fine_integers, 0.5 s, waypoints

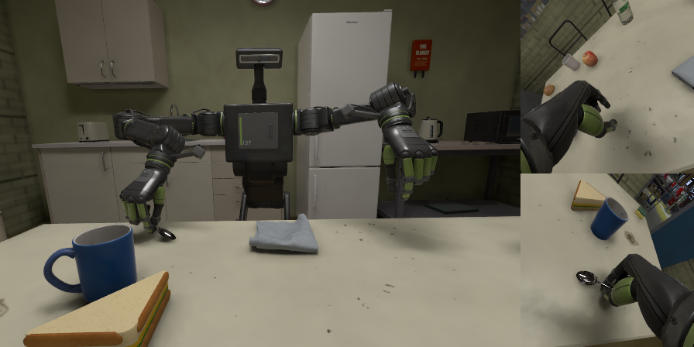R 573 -207 772, 0 0 -100, 97 -23 0, 0, tips 15 41 122, 18 48 124, 6 44 71, -10 40 63, -21 39 57. L 558 339 861, 0 0 -100, -100 -8 0, 15, tips 15 -26 124, 15 -68 126, 7 -44 75, -10 -41 66, -22 -39 59. Camera 1056 93 989, -98 -9 -18, -9 100 -2
57259,-20719,77239,24587,19545,-106,0,1516,4057,12245,1752,4821,12400,612,4358,7128,-984,4033,6314,-2083,3918,5707,55788,33933,86130,23050,-21297,35,1506,1505,-2564,12438,1529,-6757,12564,668,-4384,7453,-969,-4078,6563,-2159,-3939,5943

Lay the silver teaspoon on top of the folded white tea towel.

57224,-20731,78805,24587,19542,-105,0,1520,4208,12399,1636,5008,12563,613,4361,7388,-979,4030,6574,-2071,3920,6004,55741,33913,86179,23051,-21299,36,1541,1542,-2564,12448,1501,-6795,12531,660,-4357,7292,-969,-4078,6567,-2156,-3939,5921
